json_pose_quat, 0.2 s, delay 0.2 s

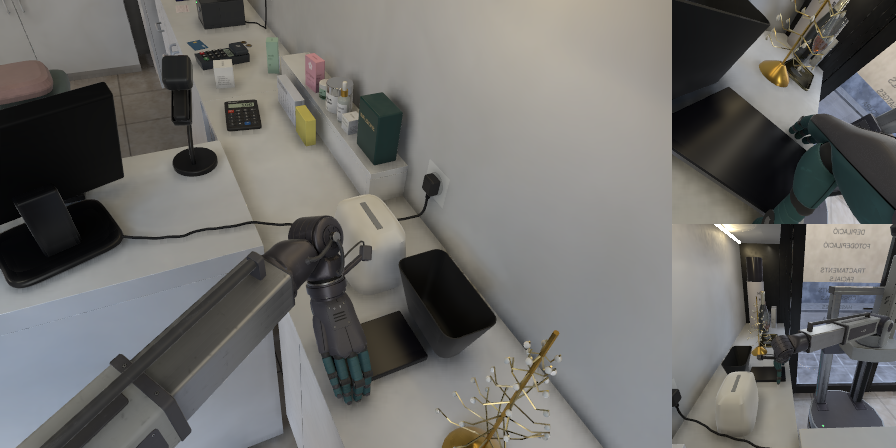R 294 -585 9, -1 1 -100, -100 -1 1, 93, tips 15 -19 118, 21 114 112, 4 117 116, -12 116 114, -28 111 91. Camera -75 -385 727, 66 -30 -69, -39 -92 3
{"arm": {"position": [0.294, -0.585, 0.009], "rotation": [0.000, -0.710, 0.705, 0.004], "gripper": 0.093, "thumb": [0.015, -0.019, 0.118], "index": [0.021, 0.114, 0.112], "middle": [0.004, 0.117, 0.116], "ring": [-0.012, 0.116, 0.114], "little": [-0.028, 0.111, 0.091]}}

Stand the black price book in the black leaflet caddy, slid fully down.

{"arm": {"gripper": 0.086, "thumb": [0.017, 0.025, 0.122], "index": [0.021, 0.093, 0.119], "middle": [0.004, 0.103, 0.119], "ring": [-0.012, 0.111, 0.116], "little": [-0.028, 0.106, 0.095]}}
